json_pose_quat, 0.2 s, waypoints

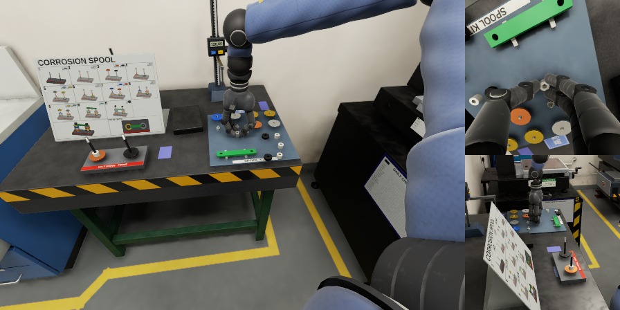R 728 -303 35, 0 0 -100, 68 73 0, 6, tips 0 -15 176, 15 13 178, -15 15 178. Base. Camera 133 -37 531, 67 -27 -69, -38 -93 0
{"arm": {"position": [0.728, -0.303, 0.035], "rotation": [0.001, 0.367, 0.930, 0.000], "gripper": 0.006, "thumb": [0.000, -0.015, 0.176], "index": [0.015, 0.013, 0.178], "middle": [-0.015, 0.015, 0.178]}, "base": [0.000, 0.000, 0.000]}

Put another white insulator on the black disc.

{"arm": {"position": [0.728, -0.250, 0.075], "gripper": 0.000, "thumb": [0.000, -0.007, 0.173], "index": [0.015, 0.007, 0.176], "middle": [-0.015, 0.007, 0.175]}, "base": [0.000, 0.000, 0.001]}
